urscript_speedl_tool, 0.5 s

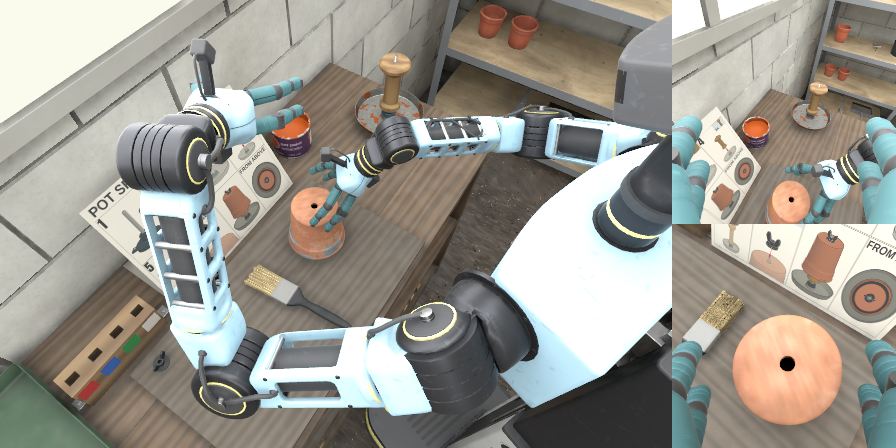R -35 758 540, -64 77 -2, -4 0 100, 112, tips 19 -66 131, 19 66 131, -19 66 131, -19 -66 131. L -123 418 471, 20 43 88, 98 -9 -18, 112, tips 19 66 131, 19 -66 131, -19 -66 131, -19 66 131. Base. Camera 935, -1 85 53, 100 1 0

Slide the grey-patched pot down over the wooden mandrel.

speedl(in_tool([-0.032, 0.006, 0.064, 0.00, 0.00, 0.00]), a=5) # right
rq_move(1) # right
set_thumb([0.000, 0.000, 0.000]) # right
set_index([0.000, 0.000, 0.000]) # right
set_middle([0.000, 0.000, 0.000]) # right
set_ring([0.000, 0.000, 0.000]) # right
speedl(in_tool([0.000, 0.000, 0.000, 0.00, 0.00, 0.00]), a=5) # left
rq_move(0) # left
set_thumb([0.000, 0.000, 0.000]) # left
set_index([0.000, 0.000, 0.000]) # left
set_middle([0.000, 0.000, 0.000]) # left
set_ring([0.000, 0.000, 0.000]) # left
set_base([0.000, 0.000, 0.000])
